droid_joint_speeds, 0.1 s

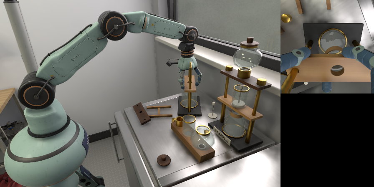R joints -2 50 56 -1 68 -26, 656 25 155, 1 -1 -100, 87 49 0, 67, tips 0 -40 146, 34 17 146, -40 22 147. Torso joints 314. Base. Camera 197 -715 589, 23 85 -48, 94 -32 -11

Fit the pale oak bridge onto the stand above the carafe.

[0.00, 0.01, -0.01, 0.00, 0.01, 0.00, 0.53, 0.000, -0.049, 0.007, 0.067, 0.003, 0.010, -0.128, 0.072, 0.020, 0.000, 0.000, 0.000, 0.00]
